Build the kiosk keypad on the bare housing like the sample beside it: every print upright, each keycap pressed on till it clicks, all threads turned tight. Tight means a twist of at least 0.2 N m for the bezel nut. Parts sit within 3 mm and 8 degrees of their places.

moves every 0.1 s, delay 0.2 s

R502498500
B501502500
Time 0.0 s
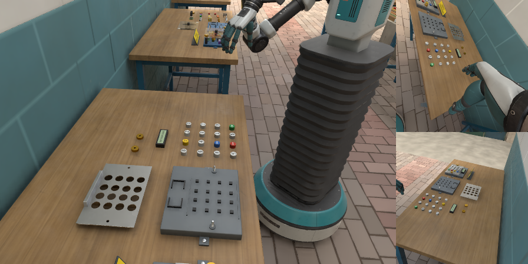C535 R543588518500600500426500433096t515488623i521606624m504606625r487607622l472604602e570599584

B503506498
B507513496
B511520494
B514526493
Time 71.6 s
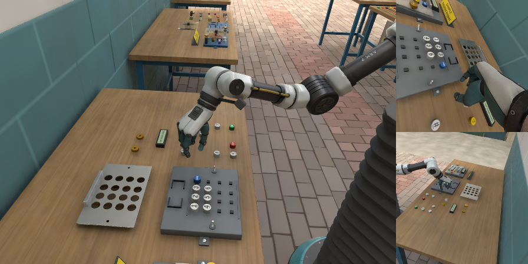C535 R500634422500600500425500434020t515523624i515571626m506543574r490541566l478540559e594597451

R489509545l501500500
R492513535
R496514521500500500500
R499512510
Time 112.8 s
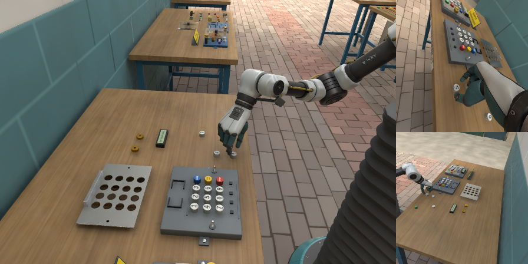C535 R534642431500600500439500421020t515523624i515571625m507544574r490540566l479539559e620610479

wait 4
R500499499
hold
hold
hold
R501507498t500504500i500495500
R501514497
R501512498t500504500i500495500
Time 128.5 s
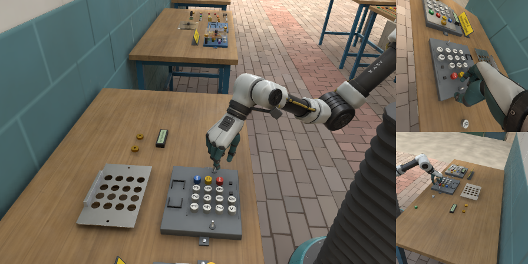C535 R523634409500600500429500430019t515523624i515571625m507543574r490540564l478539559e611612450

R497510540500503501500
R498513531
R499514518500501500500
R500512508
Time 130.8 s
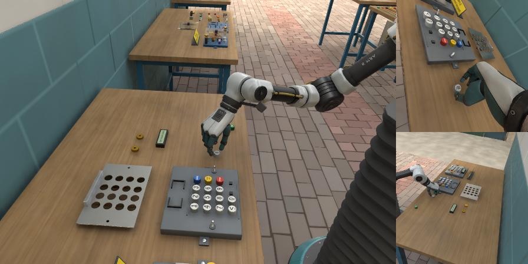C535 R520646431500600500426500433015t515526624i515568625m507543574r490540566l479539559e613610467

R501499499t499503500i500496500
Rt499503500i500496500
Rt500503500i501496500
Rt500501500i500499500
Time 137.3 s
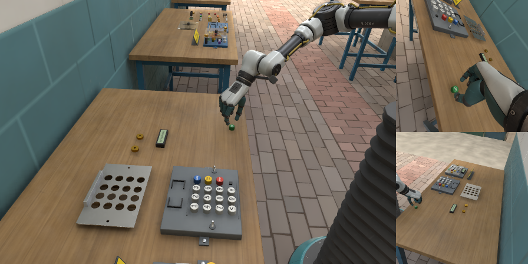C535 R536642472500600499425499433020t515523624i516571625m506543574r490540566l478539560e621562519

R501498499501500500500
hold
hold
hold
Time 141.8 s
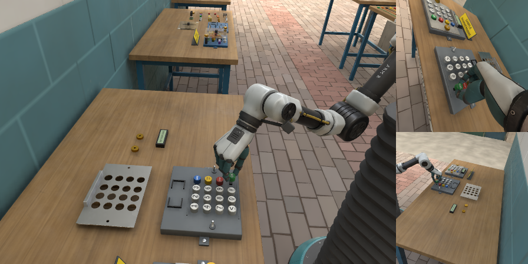C535 R528636393500600500426500433008t515530624i515562625m507544566r490542559l479541553e617614432

R501506500
R502504499
R502502499
R501501499
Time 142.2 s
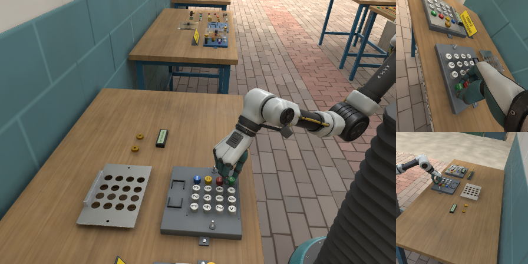C535 R528640394500600500425500433008t515530624i515562625m507544566r490542559l479541553e618615432

hold
Rt502505499m500500501l500500501
hold
Rt501504499i500497499
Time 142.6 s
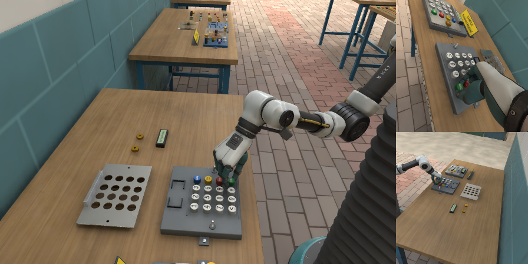C535 R528641394500600500425500433008t515530624i515562625m507544566r490542559l479541553e618615432

R502498500t500501500i500499500m500500499l500500499
Rt500499500i500501500
R501497499t500497500i500503500
R501496499t500495500i500505500
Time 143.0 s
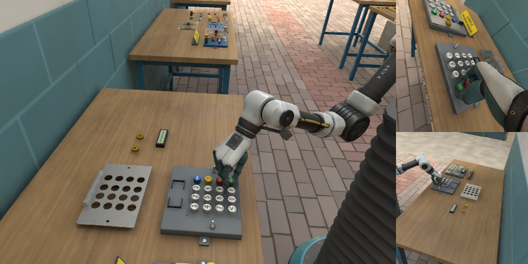C535 R528641394500600500425500433009t515530624i515563625m507544566r490542559l478541554e618615432

R501492500500499500500t500493500i500507500m500499503r500499503l500500502
R502487500500497500500t500496500m500500505r500498503
R501482500500493500500m500500505r500498504l501498503
R501481500500490500500m500500505r500499503l501498503
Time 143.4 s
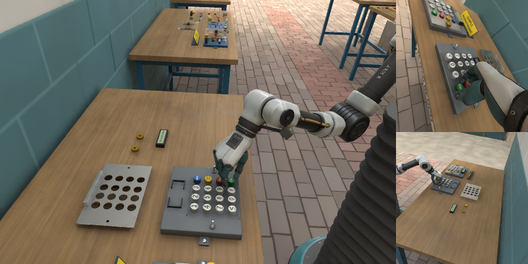C535 R528640394500600500426500433018t515523624i515569625m507543568r490541561l478541554e617614433

R501487500500492500500m500500502l500499504
R501494499m500500502r500500502
hold
hold
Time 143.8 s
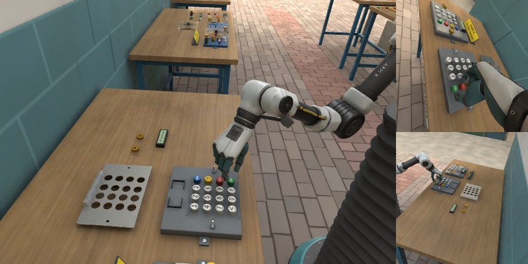C535 R528634394500600500434500425019t515523624i515571625m507543573r490540565l479539558e614613434

Ri500501500
Rt515507501i500511500m499500506r500500502
Rt539524493i500535497m498510532r499500516l501498505
Rt550544478i504554485m496553551r496526548l497507528
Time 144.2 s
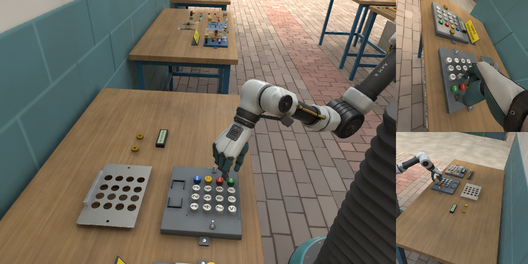C535 R528634394500600500434500425020t519524625i515574625m506543575r490540566l478539559e614612434

Rt535558462i508552477m498597528r493577546l487543544
Rt501559456i509532480m500596493r493597515l477575524
Rt488538471i507514489m502556476r496572486l484570498
Rt489516488i504507494m501511492l497541482
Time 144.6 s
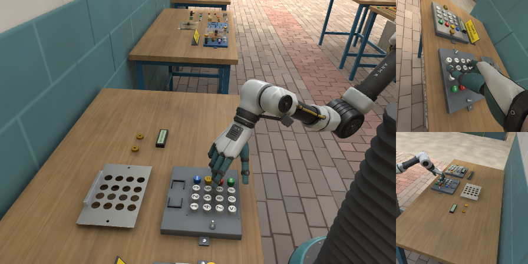C535 R528634394500600500434500425034t570585588i522635605m503635618r483610619l463579606e614612434

Rt495501501i498494506m500491506r500510491l502510493
Rt497487509i491463524m499458519r501482511l502497502
Rt490473512i491430527m500414501r504429513l505464515
Rt480461507i496427514m502411464r507404480l514430497
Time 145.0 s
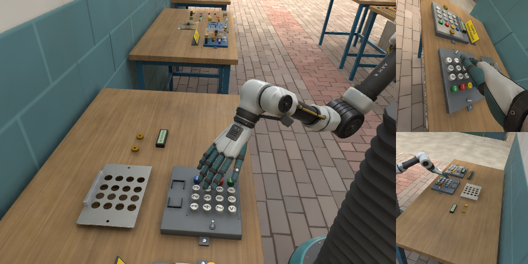C535 R528634394500600500434500425017t557598580i521628612m504633618r483636605l461617591e614612434

Rt469456495i500446500m503445450r506429453l516432467
Rt477471493r503473455l504461458
Rt486484495i500496499l505491473
Rt492494497i500501500m500499497r500500492l503500492
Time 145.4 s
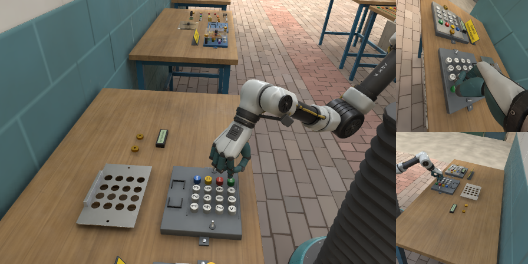C535 R528634394500600500434500425000t530551584i517548625m506544578r490540574l475538569e614612434

R501499500t496498498i500498499l502500497
R501503501t497499499
R501509503t499500499i500501500
R501518502t499500499i500502501
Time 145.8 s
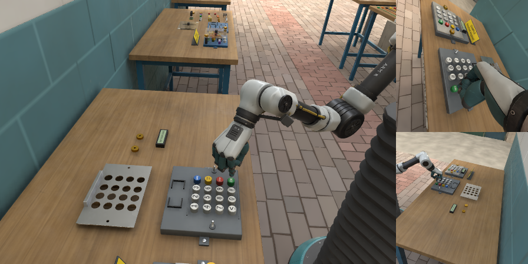C535 R528635394500600500434500425000t522544581i517546624m506543575r490540566l478538560e614613434

R501524501i500502501
R502517500500500501500
Ri499503501
Ri499505502
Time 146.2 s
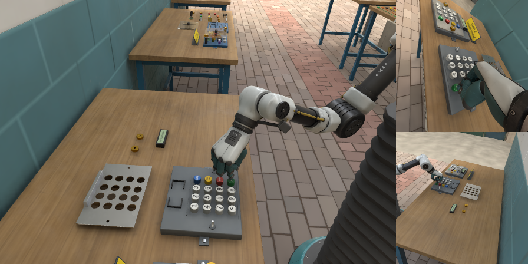C535 R527639394498600499434498425000t521544580i518543623m506543575r490540566l478538560e615613435

Ri499506502
R504513502i499507502
R504503502i499507502
R503492498i498509503
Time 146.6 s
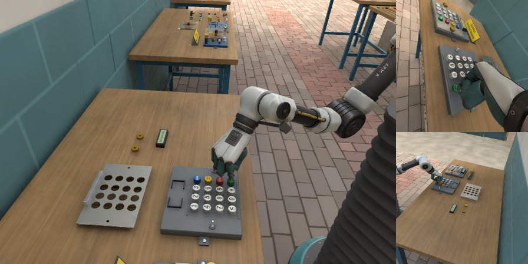C535 R527639394498600499434498425000t521543580i518544623m506543575r490540566l478538560e615614435

R500490481i499505502
R498493466
R501509472i500498500
R502519488
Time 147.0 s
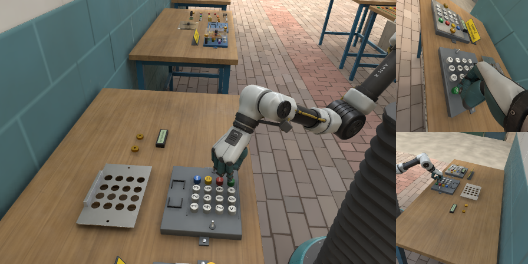C535 R527637388500600500434500425000t521544580i517550625m506543575r490540566l478538560e614612429

R503517500
R504516502i500502501
hold
hold
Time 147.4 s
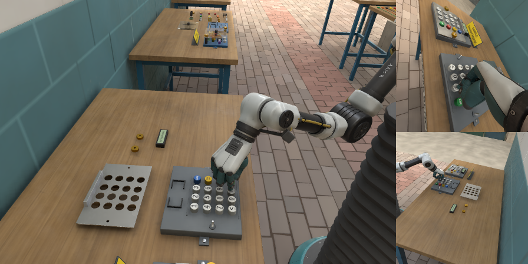C535 R527639385497600499434497425000t521544580i518546624m506543575r490540566l478538560e615611426

R505503501i499504501
R506493499
R503491485
R499493473i500500501
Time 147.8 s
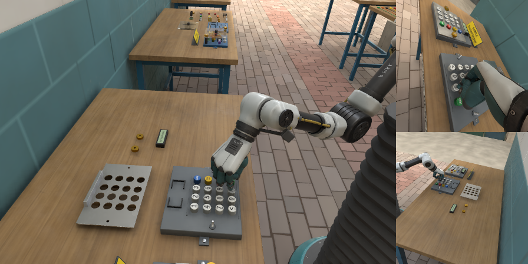C535 R527638385500600500434499425000t521544580i517548624m506543575r490540566l478538560e615611426

R500508477
R501519491
R502517501i500499500
hold
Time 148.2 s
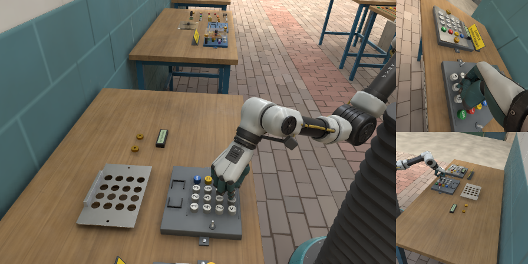C535 R526639376498600499434498425000t521544580i518546624m506543575r490540566l478538560e615609420

hold
R504516502i499503501
R505514502i499504501
R505503503
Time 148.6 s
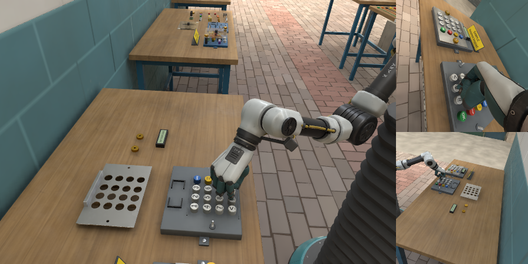C535 R526639376497600498434497425000t521544580i518545623m506543575r490540566l478538560e614609420

R505493500
R502491486i499505502
R499494473i500501500
R501508477i500497499
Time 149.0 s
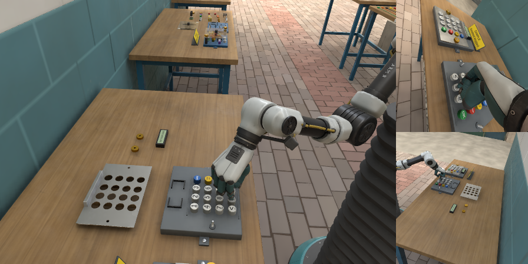C535 R527637375500600500434500425000t521544580i517550625m506543575r490540566l478538560e614608418

R502519491
R502517500i500499500
R504516502
hold
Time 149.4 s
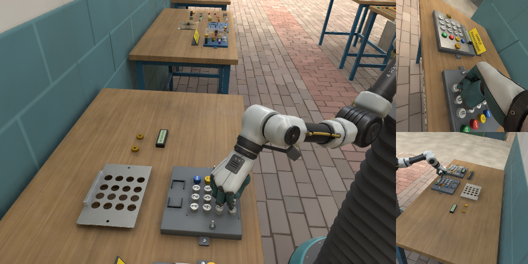C535 R526639368498600499434497425000t521544580i518545623m506543575r490540566l478538560e614606414

hold
R505503503i499505502
R503492503
R488491502i499504501
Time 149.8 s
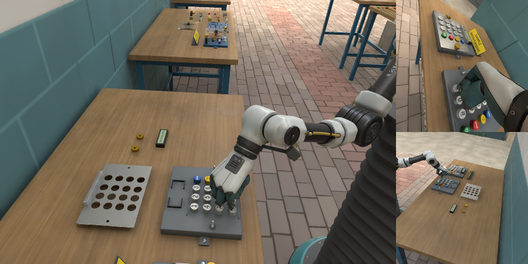C535 R526639369499600499434498425000t521544580i517547624m506543575r490540566l478538560e614606414

R474494502i500501500
R479509503i500499500
R492519501i500502501
R501516500i500502501
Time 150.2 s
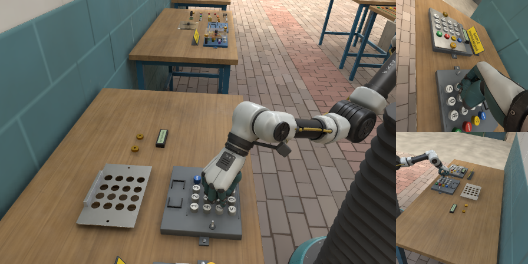C535 R519638369500600500434500425000t521544580i517546624m506543575r490540566l478538560e607601414

R504515502i499505502
hold
Ri499507502
R504513503
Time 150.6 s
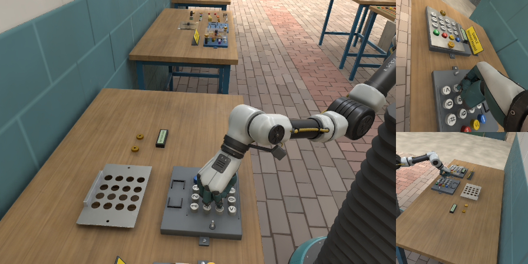C535 R518639369498600499434498425000t521544580i518542623m506543575r490540566l478538560e607601414

R505502503i498510503
R504492505i498511503
R503490516i498509503
R503493526i499505502
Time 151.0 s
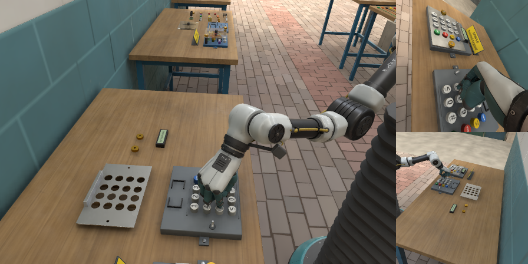C535 R519638370500600500434500425000t521544580i517547624m506543575r490540566l478538560e607601415

R505509522i500499500
R504519509
R503517501i501495499
Ri501497499
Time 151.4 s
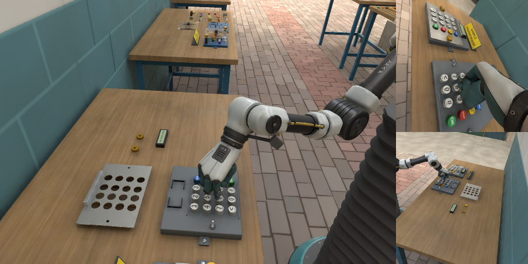C535 R518639377498600499434498425000t521544580i516552626m506543575r490540566l478538560e608604420

Ri501496499
hold
R505511503
R506501503i500497499
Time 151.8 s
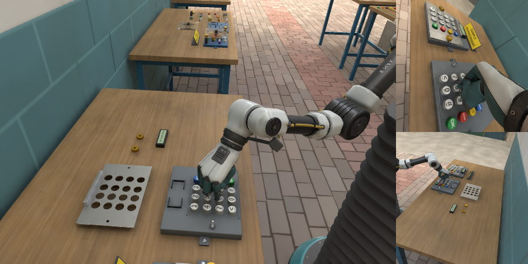C535 R518639377497600499434497425000t521544580i517549625m506543575r490540566l478538560e608604420

R506490505
R505489517i501494498
R505493528
R504509522i500499500
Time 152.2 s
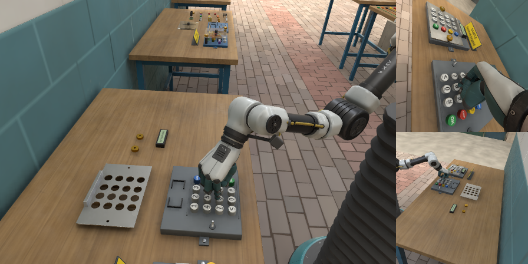C535 R519637380499600500434500425000t521544580i517547624m506543575r490540566l478538560e608605422

R502520508i500502501
R501517499
Ri499503501
Ri499505502
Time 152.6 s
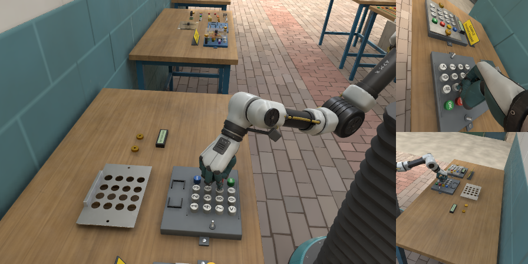C535 R519639385498600499434497425000t521544580i518543623m506543575r490540566l478538560e608607426

Ri499506502
R504513502
R504502502i498510503
R504492504i498510503
